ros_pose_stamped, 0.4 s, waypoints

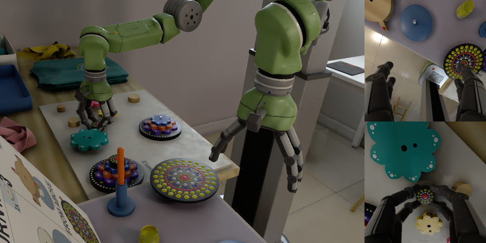R 497 -135 809, 0 0 -100, 66 -75 0, 17, tips 19 -16 145, 18 16 145, -18 16 145, -18 -17 145. L 369 413 985, 0 0 -100, 51 -86 0, 126, tips 18 74 147, 18 -74 147, -18 -74 147, -18 74 147. Base. Camera 764 781 1338, -47 -75 -47, -87 49 8
right_pose: {position: {x: 0.4970, y: -0.1350, z: 0.8094}, orientation: {x: -0.937, y: -0.350, z: 0.000, w: 0.002}}
right_gripper: {position: 0.0169}
right_thumb: {thumb_x: 0.0186, thumb_y: -0.0165, thumb_z: 0.1453}
right_index: {index_x: 0.0184, index_y: 0.0164, index_z: 0.1453}
right_middle: {middle_x: -0.0184, middle_y: 0.0164, middle_z: 0.1452}
right_ring: {ring_x: -0.0184, ring_y: -0.0168, ring_z: 0.1454}
left_pose: {position: {x: 0.3694, y: 0.4135, z: 0.9845}, orientation: {x: -0.965, y: -0.262, z: -0.001, w: 0.000}}
left_gripper: {position: 0.1261}
left_thumb: {thumb_x: 0.0184, thumb_y: 0.0740, thumb_z: 0.1466}
left_index: {index_x: 0.0184, index_y: -0.0741, index_z: 0.1465}
left_middle: {middle_x: -0.0184, middle_y: -0.0741, middle_z: 0.1465}
left_ring: {ring_x: -0.0184, ring_y: 0.0741, ring_z: 0.1465}
base: {forward: 0.0000, left: 0.0000, turn_left: 0.000}

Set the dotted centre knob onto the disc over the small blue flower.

right_pose: {position: {x: 0.4667, y: -0.1235, z: 0.8550}, orientation: {x: -0.918, y: -0.397, z: 0.000, w: 0.002}}
right_gripper: {position: 0.0019}
right_thumb: {thumb_x: 0.0182, thumb_y: -0.0048, thumb_z: 0.1409}
right_index: {index_x: 0.0184, index_y: -0.0001, index_z: 0.1380}
right_middle: {middle_x: -0.0184, middle_y: 0.0000, middle_z: 0.1384}
right_ring: {ring_x: -0.0184, ring_y: 0.0001, ring_z: 0.1380}
left_pose: {position: {x: 0.3693, y: 0.4135, z: 0.9846}, orientation: {x: -0.965, y: -0.262, z: -0.001, w: 0.000}}
